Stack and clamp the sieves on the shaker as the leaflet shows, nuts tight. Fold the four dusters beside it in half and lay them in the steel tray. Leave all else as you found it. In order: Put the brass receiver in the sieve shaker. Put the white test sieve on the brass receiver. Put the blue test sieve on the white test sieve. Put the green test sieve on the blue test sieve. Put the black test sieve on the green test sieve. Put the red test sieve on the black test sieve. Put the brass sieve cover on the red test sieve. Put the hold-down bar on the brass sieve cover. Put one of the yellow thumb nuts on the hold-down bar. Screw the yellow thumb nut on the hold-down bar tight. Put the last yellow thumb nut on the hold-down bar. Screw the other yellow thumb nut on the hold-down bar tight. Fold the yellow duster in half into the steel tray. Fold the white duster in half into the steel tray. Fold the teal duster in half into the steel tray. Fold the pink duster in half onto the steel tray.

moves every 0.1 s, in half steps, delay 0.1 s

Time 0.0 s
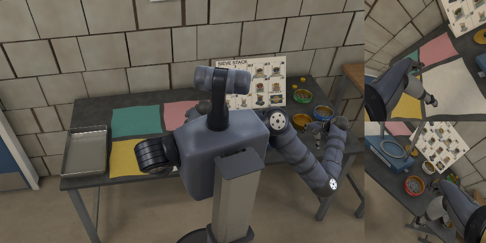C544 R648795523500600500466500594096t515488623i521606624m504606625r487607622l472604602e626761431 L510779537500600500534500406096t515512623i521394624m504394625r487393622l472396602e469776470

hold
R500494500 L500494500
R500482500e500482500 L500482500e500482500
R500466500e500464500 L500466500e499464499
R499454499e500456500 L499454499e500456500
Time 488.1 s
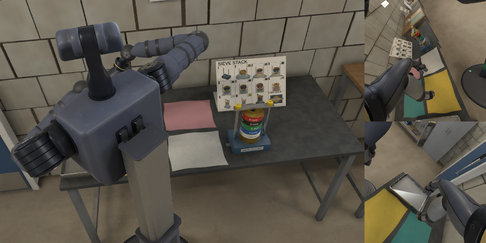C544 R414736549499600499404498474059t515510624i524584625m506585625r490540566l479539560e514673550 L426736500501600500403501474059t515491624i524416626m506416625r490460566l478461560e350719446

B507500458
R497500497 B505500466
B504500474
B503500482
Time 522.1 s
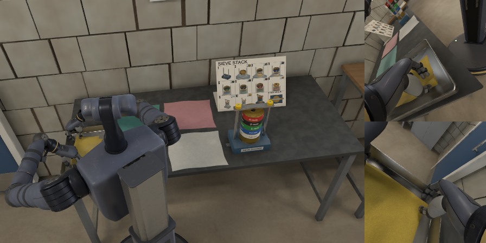C544 R340822561498600500401498487022t515528624i523565625m506566625r490540566l479539560e440760547 L349822511502600500401502487022t515472624i524435625m506435625r490460566l478461560e323773434

R499454499m500504501 L500456500
R503444500m500501501e510466518 L503444500
R508440500m500497500 L508440500
R511442501 L511442501
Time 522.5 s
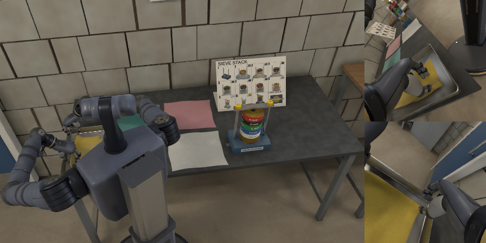C544 R340810561498600500401498486023t515528624i523565625m506568626r490540566l479539560e442753550 L350811511502600500401502486022t515472624i524435625m506435625r490460566l478461560e321770434

R514442501m500497499 L514442504
R518442502 L518442502
R521444503 L521444503
R522446504 L523446501e494478511
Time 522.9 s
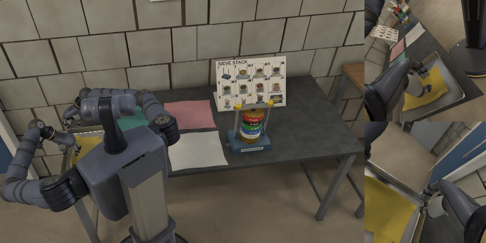C544 R344798561498600500401498487022t515528624i523565625m506566625r490540566l479539560e447748554 L353798512502600500401502486022t515472624i524435625m506435625r490460566l478461560e320766436

R521450503 L521450503e494478511
R518458502 L518458502
R513468502 L514468504
R508478500 L510478502
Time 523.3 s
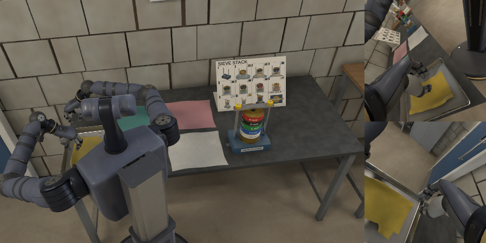C544 R348788562498600500401498486022t515528624i523565625m506566625r490540566l479539560e451744556 L358789512502600500401502486022t515472624i524435625m506435625r490460566l478461560e319762439

R504488499
hold
L499500499
hold
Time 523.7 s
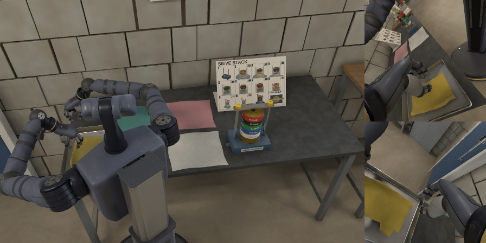C544 R349787562498600500401498487022t515528624i523565625m506566625r490540566l479539560e452743556 L358787512502600500401502486022t515472624i524435625m506435625r490460566l478461560e319762439

hold
hold
R507510499500500503500t500491500i500509500m500509500 L504500502500498500500t500509500i500491500m500491500
R516522497t500483500i500518500m500517500e525508504 L511500503500494500500t500517500i500483500m500483500
R526532496500500506500t500482500i500518500m500517500e535514506 L518500505500492500500t500518500i500482500m500482500
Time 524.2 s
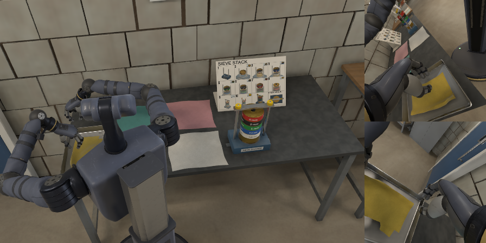C544 R350789561497600500401497487037t515521624i523573625m506573625r490540566l479539560e454744557 L359787513502600500401502484037t515479625i524427625m506427625r490460566l478461560e319762439

R532538493498500507500m500511500e542522505 L521498505500490500500
R533542492498500507500 L521498505500490500500
R532542493500500508500 L521500505501490499500m500499500
R532544493500500508500 L521500505501490499500
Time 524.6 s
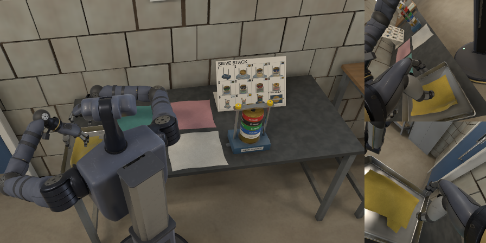C544 R357798560491600499401491487060t515509624i523584625m506584625r490540566l479539560e464750558 L364787514502600500403503477060t515491624i524416625m506416625r490460566l478461560e320763439

R529544493500500508500 L521500505500490500500
R524546494498500507500 L521500505500490500500
R521550497 L521500505500490500500
R514550498 L520500504500490500500
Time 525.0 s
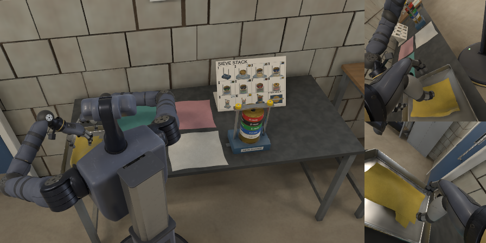C544 R363809559486599498402486487060t515509624i523584625m506584625r490540566l479539560e471756557 L368787515502600500405503469060t515491624i524416625m506416625r490460566l478461560e321764440

R510550499 L520500504500490500500
R509546498 L518500505500492500500
R507540499 L515500505500492500500
R504530499e500506497 L511500503500494500500
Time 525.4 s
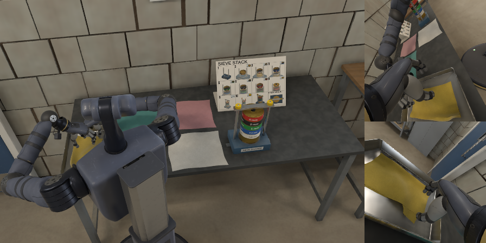C544 R364819559486599498402486487060t515509624i523584625m506584625r490540566l479539560e472761555 L372787517502600500407502463060t515491624i524416625m506416625r490460566l478461560e321765441

R501520499 L507500502500496500500
R500508500
L501500499
R501500501
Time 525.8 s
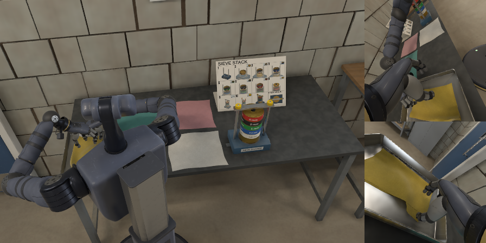C544 R365822559486599498402486487060t515509624i523584625m506584625r490540566l479539560e472761555 L373787517502600500408502461060t515491624i524416625m506416625r490460566l478461560e322765441

hold
hold
R500506500
R500510500
R499512499
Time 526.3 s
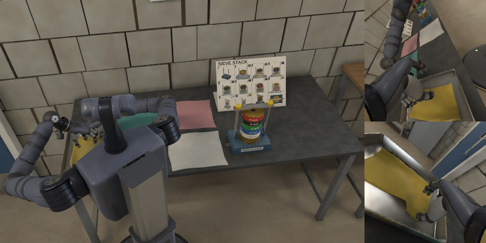C544 R365823559486599498402486487060t515509624i523584625m506584625r490540566l479539560e471761554 L373787517502600500408502461060t515491624i524416625m506416625r490460566l478461560e322765441

R500512497
R501508499
R503506500
hold
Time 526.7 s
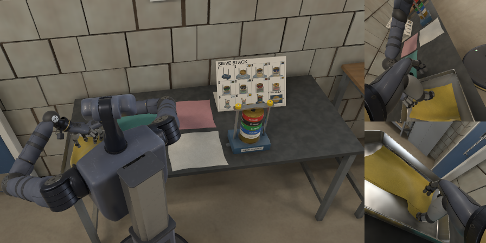C544 R365824559486599498402486487060t515509624i523584625m506584625r490540566l479539560e471762554 L373787517502600500408502461060t515491624i524416625m506416625r490460566l478461560e322765441

R500506500t501500500
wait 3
R501504499
R500502500
R500502503
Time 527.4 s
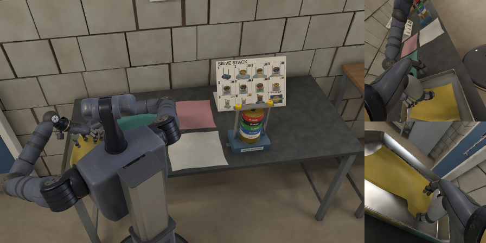C544 R365824559486599498402486487060t515509624i523584625m506584625r490540566l479539560e471762554 L373787517502600500408502461060t515491624i524416625m506416625r490460566l478461560e322765441

R498502507
R498502510
R498502513
R496502514
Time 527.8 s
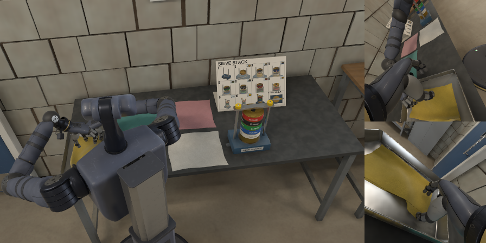C544 R364824560486599498402486487060t516509624i523584625m506584625r490540566l479539560e470762554 L373787517502600500408502461060t515491624i524416625m506416625r490460566l478461560e322765441

R496502514t499500501
R495502512
R495502512
R498504513
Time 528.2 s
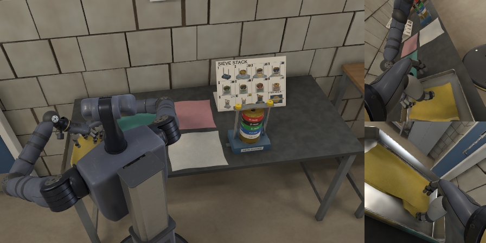C544 R363824563486599498402486487059t516509625i523584625m506584625r490540566l479539560e469763554 L373787517502600501408502461060t515491624i524416625m506416625r490460566l478461560e322765441

R498502510
R500496506t498500499
R500486503t498499499
R497468500
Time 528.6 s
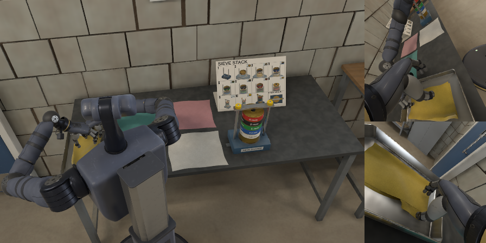C544 R363823565487599498402486487059t515510625i523584625m506584625r490540566l479539560e468762554 L373787517502600500408502461060t515491624i524416625m506416625r490460566l478461560e322765441

R493452495t500499500
R489436491t501500500
R485428486e496460514
R487430485
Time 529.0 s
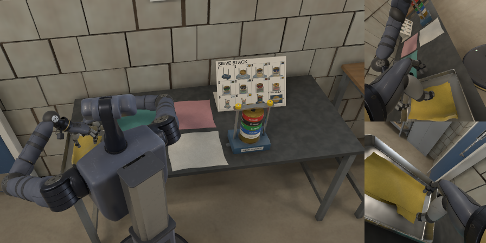C544 R362814564486599498402486487060t514509624i523584625m506584625r490540566l479539560e469758555 L373787517502600500408502461060t515491624i524416625m506416625r490460566l478461560e322765441

R491442487
R493464493
R499482499
R500492500
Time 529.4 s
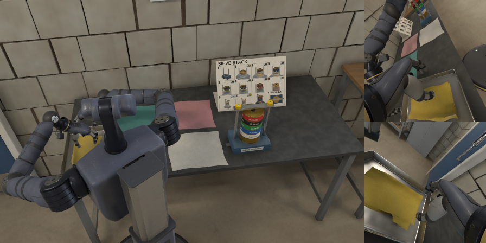C544 R359801561486599498402486487060t515509624i523584625m506584625r490540566l479539560e468752558 L373787517502600500408502461060t515491624i524416625m506416625r490460566l478461560e322765441

hold
hold
hold
R500498497501492499500 L510502505500494500500
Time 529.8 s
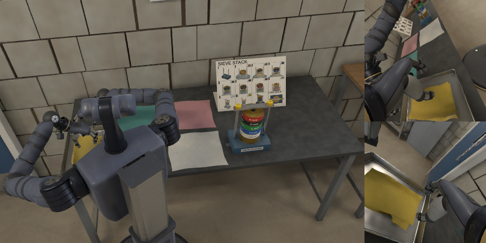C544 R359801562486599498402486487060t515509624i523584625m506584625r490540566l479539560e468752558 L373787517502600500408502461060t515491624i524416625m506416625r490460566l478461560e322765441

R502498496501484499500 L521504511500488500500
R503496497501476499500 L533506516500482500500
R504494496502470496500 L540508521503478500500
R506492495502466496500 L543508521500476500500
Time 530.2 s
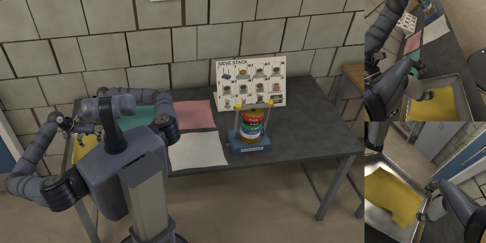C544 R360800561488599497405488470060t515509624i523584625m506584625r490540566l479539560e465752557 L379789520502600501414502450060t515491624i524415625m506416625r490460566l478461560e324767443

R504492496503466497500 L543508521500476500500
R503492495503468497500 L543508521500476500500
R503492495502468496500 L543508521500476500500
R505492493502466496500 L541508519503476500500
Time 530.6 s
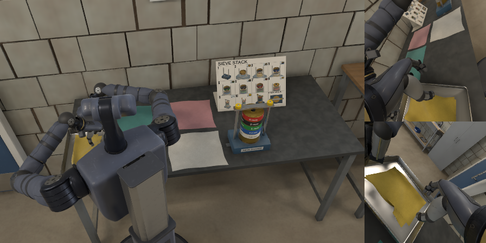C544 R361798560492600496416491446060t515509624i523584625m506584625r490540566l479539560e460752556 L389790525502600501424502435060t515491624i524415625m506416625r490460566l478461560e328768448

R504492496503468497500 L541510519503476500500
R504492496503468497500 L543508521500476500500
R504492496502468496500e466482495 L543508521500476500500e524502527
R504492496502468496500 L543510521500476500500
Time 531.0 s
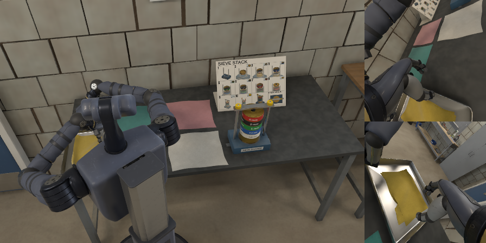C544 R362796559495600496432494427060t515509624i523584625m506584625r490540566l479539560e453750555 L398793530502600501438502422060t515491624i524415625m506416625r490460566l478461560e333770453

R503492495503468495500 L540508521500478500500
R503494495503470495500 L537506518500480500500
R503494495503474497500 L533506516501482501500
R503496495501482499500 L525506513501486501500
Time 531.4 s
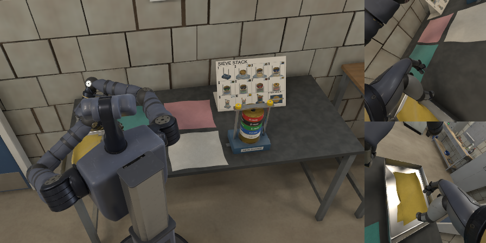C544 R363795558498600498450497413060t515509624i523584625m506584625r490540566l479539560e446747554 L407794534501600502451502413060t515491624i524415625m506416625r490460566l478461560e340772459

R503498497501488499500 L517504507501490499500
L508502503501494499500
R500498500499498499500
hold
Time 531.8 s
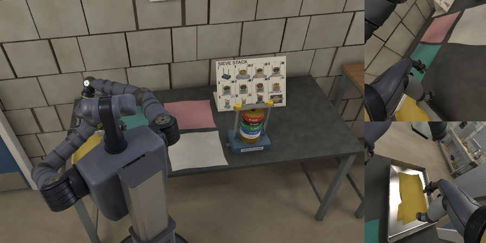C544 R364795557499600498455497411060t515509624i523584625m506584625r490540566l479539560e444747553 L409795535501600502456503410060t515491624i524415625m506416625r490460566l478461560e342772460

R500500500500500500500
hold
B500500495
B500500486
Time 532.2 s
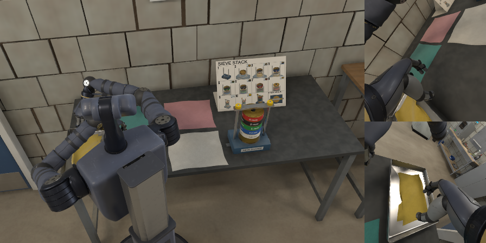C544 R364795557499600498455497411060t515509624i523584625m506584625r490540566l479539560e444747553 L409795535501600502456503410060t515491624i524415625m506416625r490460566l478461560e342772460

R500500500 B500500476
L503500500 B500500466
B500500457
R504498502 L503500500 B500500449
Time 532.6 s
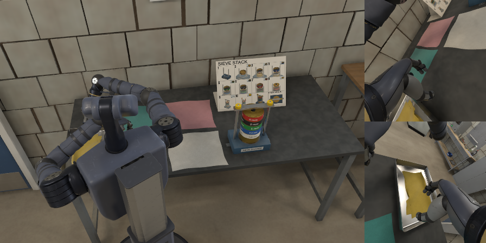C544 R377795565499600498446498416060t515509624i523584625m506584625r490540566l479539560e457747552 L420795538502600502447503415060t515491624i524415625m506416625r490460566l478461560e346772470

B500500443
B500500436
B500500431
L503498500 B500500426
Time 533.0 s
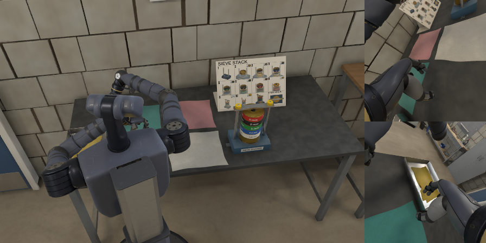C544 R405794575498600498431497428060t515509624i523584625m506584625r490540566l479539560e480747547 L441795541502600502431503427060t515491624i524415625m506416625r490460566l478461560e355772488

B500500423
R501500499 B500500422
L500500497500502500500 B500500421
B500500421
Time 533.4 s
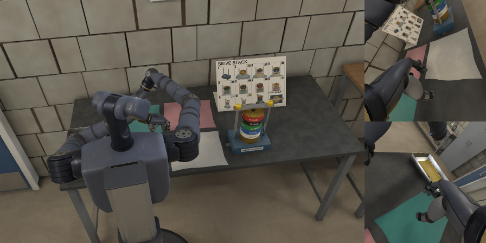C544 R441795580498600498416497446060t515509624i523584625m506584625r490540566l479539560e508747535 L468795538502600501416503446060t515491624i524415625m506416625r490460566l478461560e372772507

B500500423
L500500500 B500500426
B500500430
B500500436
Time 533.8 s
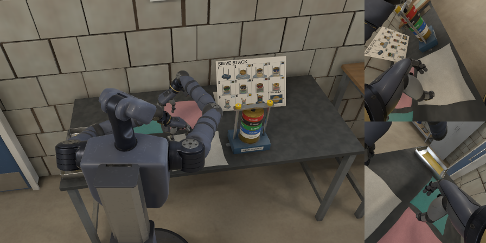C544 R476795576498600499406497467060t515509624i523584625m506584625r490540566l479539560e530747517 L493795529503600501406503467060t515491624i524415625m506416625r490460566l478461560e392772521

B500500443
B500500450
B500500458
R499500501 L497498500 B500500466
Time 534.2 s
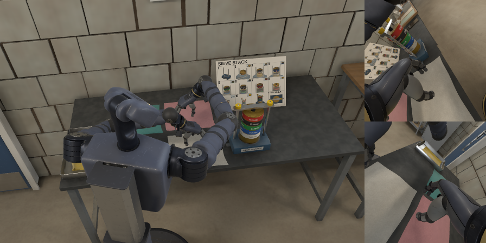C544 R498795569497600499402497482060t515509624i523584625m506584625r490540566l479539560e543747502 L508795520503600500402503483060t515491624i524415625m506416625r490460566l478461560e407772528

R497500503 L497500500500498500500 B500500475
L497500503 B500500485
R496498501
hold
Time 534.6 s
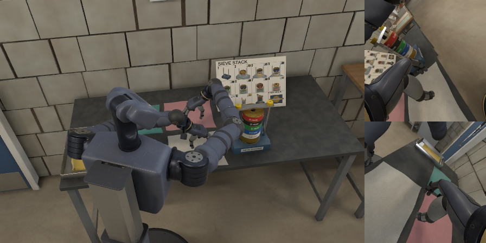C544 R505795566497600499401497487060t515509624i523584625m506584625r490540566l479539560e546747497 L512795516502600500401502487060t515491624i524415625m506416625r490460566l478461560e412772530

R497500500
hold
hold
R500502500 L500502500
R500516500 L500516500
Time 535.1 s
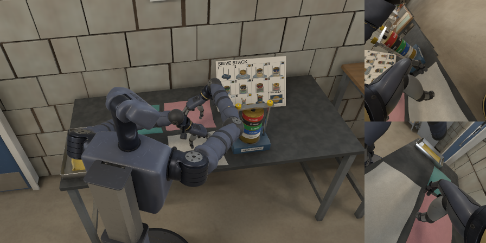C544 R505795566497600499401497487060t515509624i523584625m506584625r490540566l479539560e546747497 L512795516503600500401503487060t515491624i524415625m506416625r490460566l478461560e412772530

R499534499 L499534499
R500554500 L499554499
R500566500 L500566500
R499572501500498500500 L500570500
